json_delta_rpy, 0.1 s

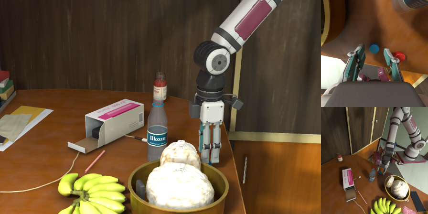R 461 -419 49, 0 0 -100, -50 -86 0, 51. Camera 1300 305 632, -63 -67 -39, -74 68 2

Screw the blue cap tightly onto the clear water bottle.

{"arm": {"position": {"x": 0.2, "y": 0.3, "z": -7.1}}}
